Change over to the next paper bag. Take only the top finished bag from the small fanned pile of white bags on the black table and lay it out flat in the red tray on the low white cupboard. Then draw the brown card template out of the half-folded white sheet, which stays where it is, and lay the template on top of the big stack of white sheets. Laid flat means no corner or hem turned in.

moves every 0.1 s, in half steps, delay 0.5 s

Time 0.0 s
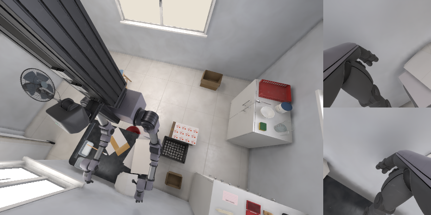C567 R324818212500600500469500405096t515488623i526605624m505606625r484606622l460602603e365764308 L431833177498600500532500595096t515512623i526395624m505394625r484394622l460398603e475762270

hold
B495499500
B484497500
B468494500
B454492499
B445490499
B442489499
B445490500
B454491500
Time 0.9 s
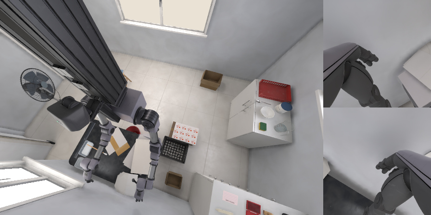C567 R324818215500600500469500405096t515488623i526605624m505606625r484606622l460602603e365764310 L432832181498600500532501595096t515512623i526395624m505394625r484394622l460398603e475762272

B466494500
B481496499
hold
hold
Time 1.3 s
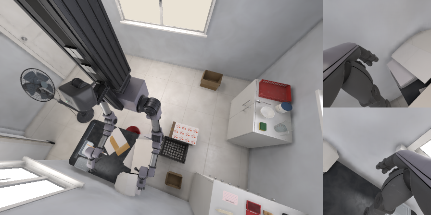C567 R327818239500600500469500405096t515488623i526605624m505606625r484606622l460602603e368764332 L435833204498600500533500595096t515512623i526395624m505394625r484394622l460398603e478762293

hold
hold
hold
hold
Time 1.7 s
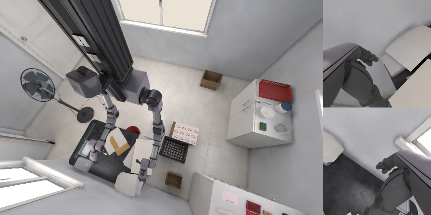C567 R329819252500600500469500405096t515488623i526605624m505606625r484606622l460602603e370764347 L436833217498600500533500595096t515512623i526395624m505394625r484394622l460398603e480762309

hold
Lr500502500
Lr502525500l502510504
Lr505555484l508539504
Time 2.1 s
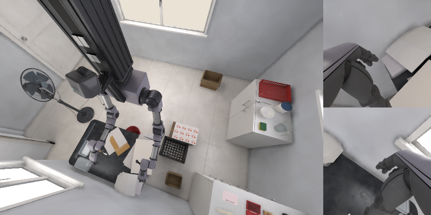C567 R329818251500600500469500405096t515488623i526605624m505606625r484606622l460602603e370764347 L436833216498600500533500595096t515512623i526395624m505394625r484394622l460398603e480762308

Lr505560458l513561483
Lr502540446l510552455
Lr500512463l505526456
Lr500502483
Lr500500495l500500493
Ll500500496
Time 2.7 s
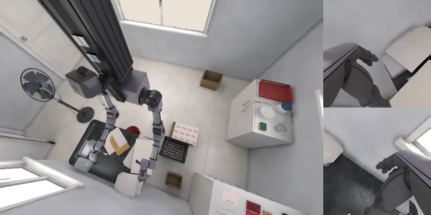C567 R329818251500600500469500405096t515488623i526605624m505606625r484606622l460602603e370764347 L436833216498600500533500595096t515512623i526395624m505394625r487434616l466423609e480762308

Rr500498500
Rr502475500l502490504
Rr505445484l508461504
Rr505440458l513439483
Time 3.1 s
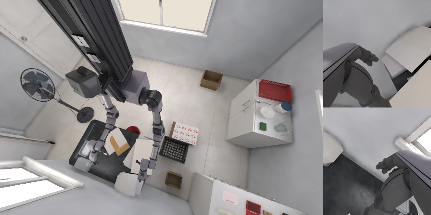C567 R329818251500600500469500405096t515488623i526605624m505606625r484606622l460602603e370764347 L436833216498600500533500595096t515512623i526395624m505394625r489460568l473463563e480762308

Rr502460446l510448455
Rr500488463l505474456
Rr500498483
Rr500500495l500500493
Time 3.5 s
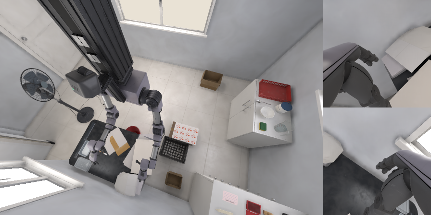C567 R329818251500600500469500405096t515488623i526605624m505606625r485592623l462596606e370764347 L436833216498600500533500595096t515512623i526395624m505394625r489460566l473463560e480762308

Rl500500496
L496496498498502501500
L487488494495504503500
L475476487491506508500
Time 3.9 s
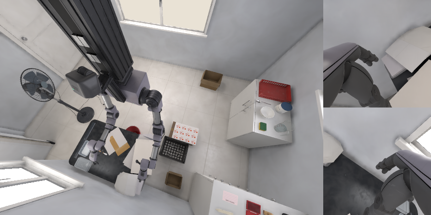C567 R329818251500600500469500405096t515488623i526605624m505606625r489541570l473537565e370764347 L436833216498600500533500595096t515512623i526395624m505394625r489460566l473463560e480762308

L464462480488510510500
L452446473482512513500
L444432467476514518500
L439418463471514521500
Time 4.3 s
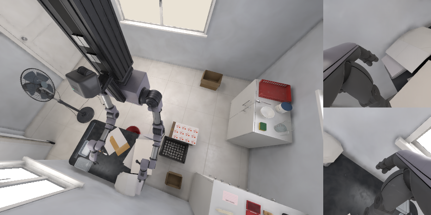C567 R329818251500600500469500405096t515488623i526605624m505606625r489540567l473537560e370764347 L436832216498600500534501594096t515512623i526395624m505394625r489460566l473463560e480762308

L440402457466512521500
L442384454459510521500
L449370449454506522500
L461360449453502523500
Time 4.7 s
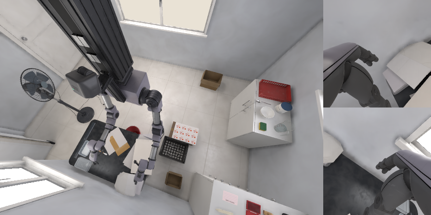C567 R329818251500600500469500405096t515488623i526605624m505606625r489540567l473537560e370764347 L427823211489599490540514591096t515512623i526395624m505394625r489460566l473463560e478762308

L475352449453494523500
L492350453453488523500
L509350454454480522500
L529362456460472518500
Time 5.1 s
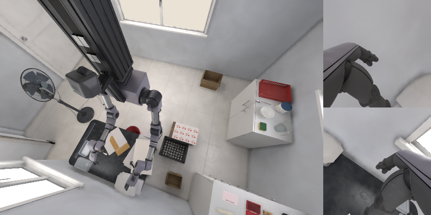C567 R329818251500600500469500405096t515488623i526605624m505606625r489540567l473537560e370764347 L414802201474590466543542580096t515512623i526395624m505394625r489460566l473463560e475762307

L547378461469466515500e466494498
L559394465478462514500e463494497
L563420472490460514500
L563444477499462510500
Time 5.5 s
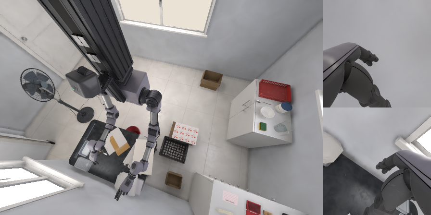C567 R329818251500600500469500405096t515488623i526605624m505606625r489540567l473537560e370764347 L410770190463569438530572562096t515512623i526395624m505394625r489460566l473463560e470761306

L558472483511466507500
L545496488522472505500
L527516495530480502500
L510532501536490496500
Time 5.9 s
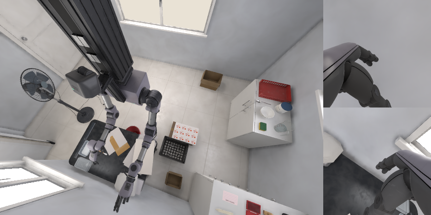C567 R329818251500600500469500405096t515488623i526605624m505606625r489540567l473537560e370764347 L420746181474552419508585552096t515512623i526395624m505394625r489460566l473463560e463760305

L490540506539502494500
L470542512540514492500
L454538517537522488500
L446532520532530487500
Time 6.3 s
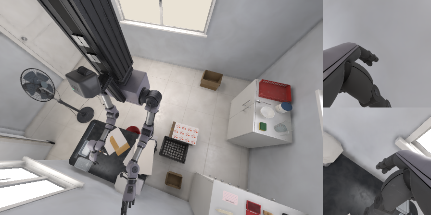C567 R329818251500600500469500405096t515488623i526605624m505606625r489540567l473537560e370764347 L431742178488559420492580560096t515512623i526395624m505394625r489460566l473463560e456758305

L439526524528536487500
L439516527523540488500
L438508529517540489500
L442502527512540490500
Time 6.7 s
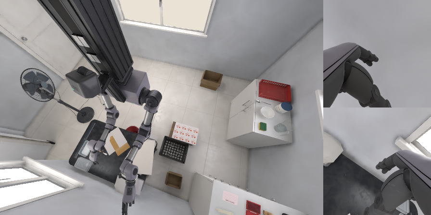C567 R329818251500600500469500405096t515488623i526605624m505606625r489540567l473537560e370764347 L428751180488578439498562579096t515512623i526395624m505394625r489460566l473463560e450755303

L448500526509538492500
L456496523506534494500
L463494521502528496500
L470494516502524496500
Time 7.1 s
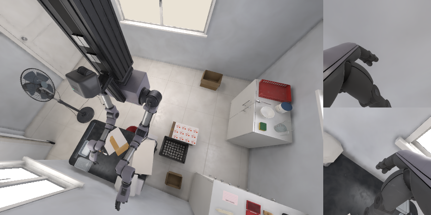C567 R329818251500600500469500405096t515488623i526605624m505606625r489540567l473537560e370764347 L415756186483589458524545586096t515512623i526395624m505394625r489460566l473463560e445752301

L480496513501518497500
L488498507499510498500
L495500503500504500500
hold
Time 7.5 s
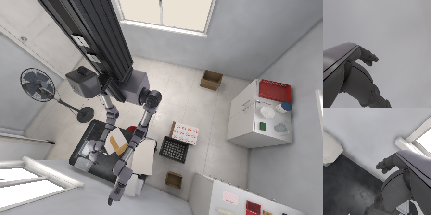C567 R329818251500600500469500405096t515488623i526605624m505606625r489540567l473537560e370764347 L405756191479592468548539579096t515512623i526395624m505394625r489460566l473463560e443749299

hold
L500500500
R501496497t500501500i500499500m500499500 Lt500499500i500501500m500501500
R512468478496492500500t500504501i500496501m500495500 Lt500496501i500504501m500505500
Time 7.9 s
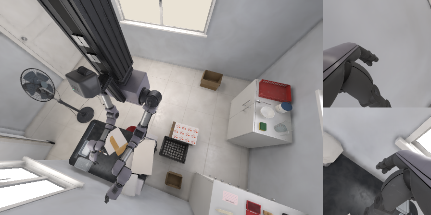C567 R329818251500600500469500405096t515488623i526605624m505606625r489540567l473537560e370764347 L401755194477593470557538573096t515512623i526395624m505394625r489460566l473463560e442748298

R526436455488482500500t500506501i499495501m500494500 Lt500492501i499508501m500508500
R534414438484476501500t500508501i499493501 Lt500490501i499510501m500511500
R536412437484474501500t500507501i499493500m500495500 Lt500489500i499511500m500511500
R534412438485476498500t500506500i499492500m500492500 Lt500489500i499510500m500511500
R534414441485476498500t500506500i500496500m500494500 Lt500489500i499510500m500511500
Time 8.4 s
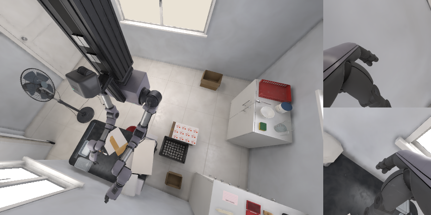C567 R329818251500600500469500405096t515488623i526605625m505606625r489540567l473537560e370764347 L401755194477593471557538573096t515512623i526395625m505394625r489460566l473463560e442748298

R535412440484476501500t500508500i500495500m500493500 Lt500489500i499510500m500511500
R534412438484476501500t500505500i500495500m500493500 Lt500489500i499511500m500511500
R533416439486476500500t500507500i499492500m500490500 Lt500488500i499511500m500511500
R533414439486476500500t500508500i499491500m500489500 Lt500490500i499511500m500511500
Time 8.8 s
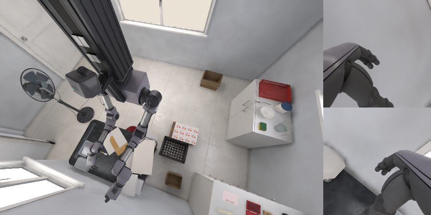C567 R335803240500600490483490402087t515496624i525597626m505600625r489540567l473537560e372761341 L401755194477593470557538573081t515501624i525406626m505405625r489460566l473463560e442748298

R534414441485476498500t500510500i499489500m500489500 Lt500491500i500505500m500505500
R532416442485476498500t500511500i499489500m500489500 Lt500498500i500505500m500505500
R531416440484476501500t500510500i499489500m500489500 Lt500498500
R532418442484478501500t500510500i500495500m500495500 Lt500499499i500504499
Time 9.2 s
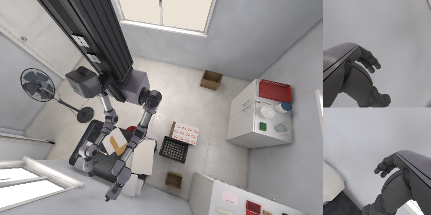C567 R342785227503598480500480402071t515504624i524590626m505591625r489540567l473537560e372756332 L401755194477593470557538573054t515488624i524419626m505419625r489460566l473463560e442748298

R523444462490486499500t500503500i500495500m500495500 Lt501488497i499507498m500506498r500500498l500500498
R509478485t500503500 Lt500499500i500499500m500501500r500500499l500500499
R502500499499498498500t500502499i500497499 Lt500497500i500501500m500502499
Rt501512497i499493498m500494498r500500498l500501498 Lt499505502i500496501m500497501r500500501l500500501
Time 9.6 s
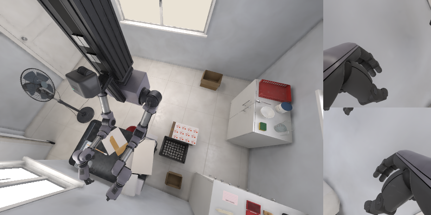C567 R349767214507595470517469406049t515514625i523578626m505578625r489540567l473537560e370748322 L401755194477593470557538573034t515478624i523428626m505428625r489460566l473463560e442748298

Rt500502500i500499500m500500499r500500499l500500499
Rt500504499i500498500m500497499r500500499
R498504501t499495501i500503501m500503501r500500501l500500501 L500504500
R498508501e500510500 L500508500e500508500
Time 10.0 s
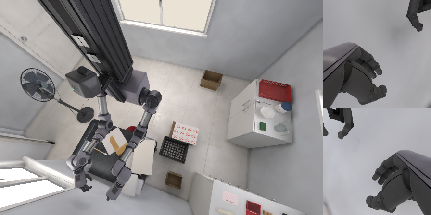C567 R354755206511593465527463411034t515522625i523570626m505570625r489540567l473537560e369741315 L401755194477593470557538573022t516471623i522434624m505433624r489460565l473463559e442748298

R500516500e502516499 L500516500e499516498
R500524500t500499501i500501500e502524499 L500522500e499524498
R500528500e502528499 L500528500e499528498
R500534500e502536499 L500534500e500536500
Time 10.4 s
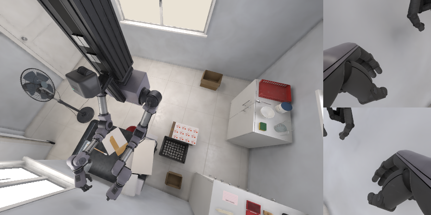C567 R354755206511593464527462411025t516527624i522567625m505567624r489540565l473537559e369741315 L401755194477593470557538573030t515476625i522431625m505431625r489460566l473463560e442748298

R500542500e502542499 L500542500e500542500
R500548500e501546502 L500548500e500546500
R500552500e501546502 L500552500e501546502
R500552500e501546502 L500552500e501546502
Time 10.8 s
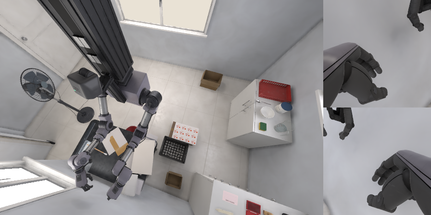C567 R354759206511593464527462411030t515524624i522569625m505569625r489540566l473538560e369744315 L401758194477593471557538573031t515476625i522431625m505431625r489460566l473463560e442751298

R500550500e501546502 L501550502e501546502
R500544500e500544500 L500544500e500544500
R500542500e502544499 L500542500e499542498
R500542500e502544499 L500542500e499544498
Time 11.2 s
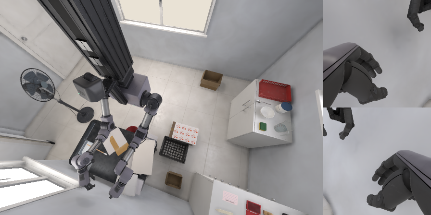C567 R354767206511593464527462411030t515524625i522569625m505569625r489540566l473538560e369753316 L401767194477593471557538573031t515476625i522431625m505431625r489460566l473463560e442759298

R500542500e502544499 L500542500e500542500
R500544500e502544499 L500544500e500542500
R500546500e501544502 L500546500e500542500
R500544500e501542502 L500544500e500542500
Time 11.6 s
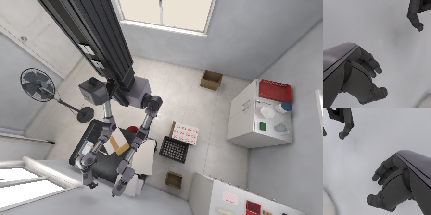C567 R354777206511593464527462411030t515525625i522569625m505569625r489540566l473538560e369762316 L401777194477593470557538573031t515476625i522431625m505431625r489460566l473463560e442769298

R500542500e502542499 L500542500e500542500
R500540500e502542499 L500540500e499542498
R500540500e502542499 L500540500e499542498
R500540500e502542499 L500540500e499542498
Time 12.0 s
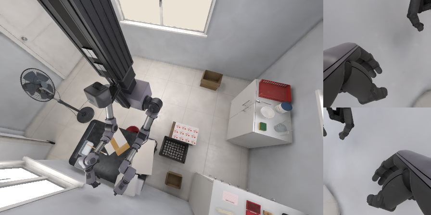C567 R354786206511593464527462411030t515525625i522569625m505569625r489540566l473538560e369771316 L401786194477593470557538573031t515476625i522431625m505431625r489460566l473463560e442778298

R500544500e500544500 L500544500e500542500
R500544500e500544500 L500544500e500542500
R500544500e500544500 L500544500e500542500
R500540500e502542499 L500540500e499542498
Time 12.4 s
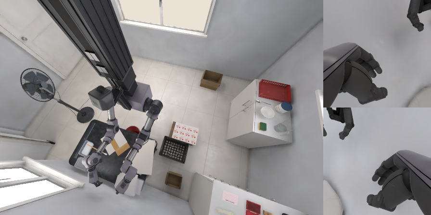C567 R354795206511593464527462411030t515525625i522569625m505569625r489540566l473538560e369780316 L401795194477593471557538573031t515476625i522431625m505431625r489460566l473463560e442786298

R500544500e502544499 L500544500e500544500
R500544500e502544499 L500544500e500544500
R500544500e500544500 L500544500e500542500
R500540500e502542499 L500540500e499542498
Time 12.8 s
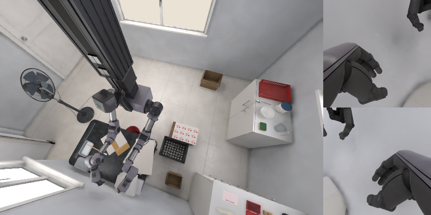C567 R354804206511593464527462411030t515525625i522569625m505569625r489540566l473538560e369789316 L401804194477593471557538573031t515476625i522431625m505431625r489460566l473463560e442795298

R500542500e500544500 L500542500e500542500
R500544500e502544499 L500542500e500544500
R500544500e500544500 L500544500e500544500
R500544500e500546500 L500546500e500544500
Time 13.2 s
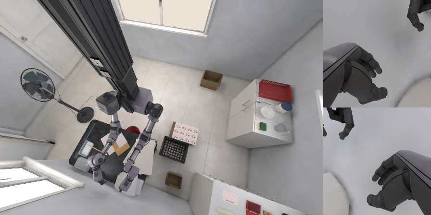C567 R354813206511593464527462411030t515525625i522569625m505569625r489540566l473538560e369798316 L401813194477593470557538573031t515476625i522431625m505431625r489460566l473463560e442804298

R500544500e500544500 L500544500e500544500
R500544500e500544500 L500544500e500542500
R500544500e502544499 L500542500e500544500
R500544500e500544500 L500544500e500544500
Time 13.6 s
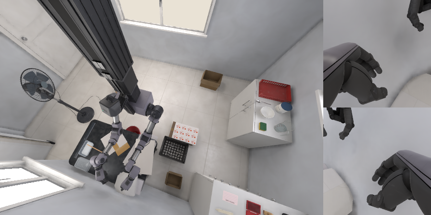C567 R354822206511593464527462411030t515525625i522569625m505569625r489540566l473538560e369807316 L401822194477593470557538573031t515476625i522431625m505431625r489460566l473463560e442813298

R500544500e500544500 L500544500e500544500
R500544500e500544500 L500544500e500544500
R500544500e500544500 L500544500e500544500
R500542500e502544499 L500544500e500544500
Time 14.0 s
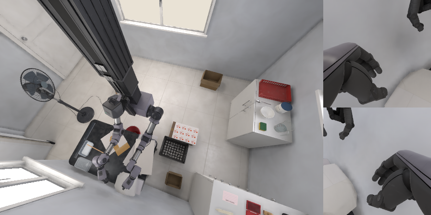C567 R354831206511593464527462411030t515525625i522569625m505569625r489540566l473538560e369816316 L401831194477593470557538573031t515476625i522431625m505431625r489460566l473463560e442822298

R500544500e500544500 L500544500e500544500
R500542500e502544499 L500542500e500542500
R500538500e502542499 L500538500e499540498
R500532500e501540497 L500532500e498540497
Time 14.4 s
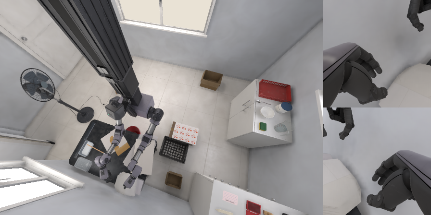C567 R354840206511593464527462411030t515525625i522569625m505569625r489540566l473538560e369825316 L401840194477593470557538573031t515476625i522431625m505431625r489460566l473463560e442831298

R500524500e501532497 L500524500e498532497
R500518500e502522499 L500516500e499520498
R500510500e502510499 L500510500e500510500
hold
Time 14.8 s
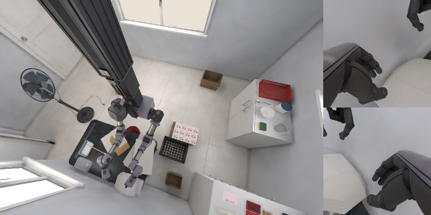C567 R354849206511593464527462411030t515525625i522569625m505569625r489540566l473538560e369834316 L401849194477593470557538573031t515476625i522431625m505431625r489460566l473463560e442841298

R500502500
hold
hold
R517524475483500496500 L480524484488500510500
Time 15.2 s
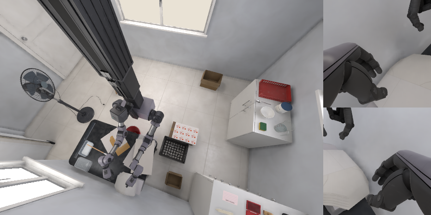C567 R354854206511593464527462411030t515525625i522569625m505569625r489540566l473538560e369841315 L401854194477593470557538573031t515476625i522431625m505431625r489460566l473463560e442847298

R536548452469500491500 L462548470475500520500
R548564444462500488500 L456562464468500525500
R544558446462500488500 L460560466468500525500
R532550456469502491500 L467550471475500520500
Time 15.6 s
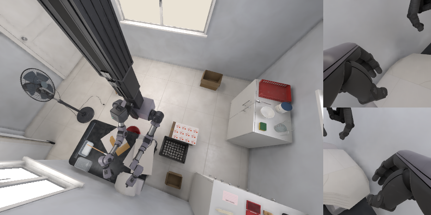C567 R354855206511593464527462411030t515525625i522569625m505569625r489540566l473538560e369841315 L401855194477593470557538573031t515476625i522431625m505431625r489460566l473463560e442848298

R519540469480502494500 L478540481482498513500
R509532485489502497500 L489532490
R502526496 L496528498
R500522500 L500522500
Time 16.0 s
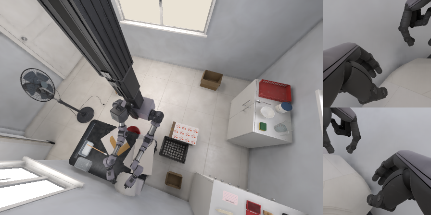C567 R361864196517583446524444421030t515525625i522569625m505569625r489540566l473538560e370842316 L393864187465583456551556565031t515476625i522431625m505431625r489460566l473463560e443849300

R500522500 L500520500
R500520500 L500514500
R500520500 L500506500
R501516502t500497500
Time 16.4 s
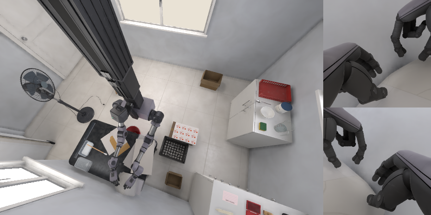C567 R365871190519574436522433429030t515525625i522569625m505569625r489540566l473538560e369841315 L389871183459575447546567559031t515476625i522431625m505431625r489460566l473463560e444850299

hold
R502510503t500492501 Lt501502500
Rt500491502
Rt500489502
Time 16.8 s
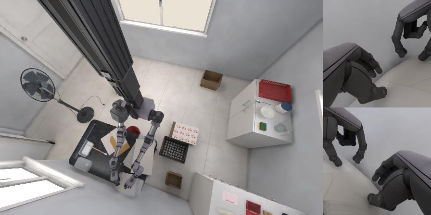C567 R365875190518574436521433429027t515528624i522569625m505569625r489540566l473538560e368840315 L389874183459575447546567559029t515475624i522431625m505431625r489460566l473463560e444850299

Rt500488502 L499506503t501503500
Rt499488502
Rt499487502 L499506503
Rt499486502 Lt501504501
Rt499486502
Rt499485502 Lt501505501
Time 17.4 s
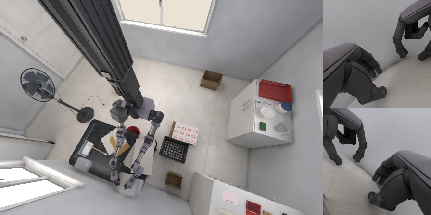C567 R365876190518574436521433429025t515530623i522569625m505569625r489540566l473538560e367840315 L389874183459575447546567559029t515474624i522431625m505431625r489460566l473463560e444850299

Rt499484502 Lt501505501
hold
Rt499483502
L506506501
Rt499483502 L519506500t501505502
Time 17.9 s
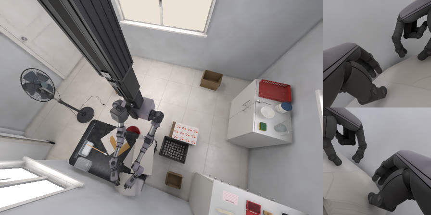C567 R365875189519574435521433429026t515528623i522569625m505569625r489540566l473538560e367840314 L389874183459575447546567559029t515474624i522431625m505431625r489460566l473463560e444850299

Rt499483502 L528506499
Rt498482502 L534506498t498507501
L528504499t496508501
Rt497482501
Rt497482501 L507506503t495508501
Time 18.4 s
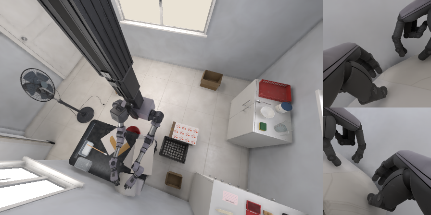C567 R365875189519574435521433429028t516527624i522569625m505569625r489540566l473538560e367840314 L389874183459575447546567559029t517474624i522431625m505431625r489460566l473463560e445850299

Rt497482501 Lt495508500
hold
Rt496481501 Lt495508500
hold
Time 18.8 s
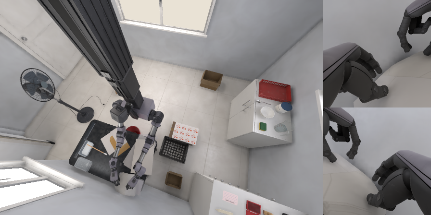C567 R365875189519574435521433429029t516526625i522569625m505569625r489540566l473538560e367840314 L394874182459574447546567559029t518474625i522431625m505431625r489460566l473463560e448851299

R502514506 L504500502t496508501
R502510506t496480501 L502486503
R502500506 L496478505
R500488507 L483482506
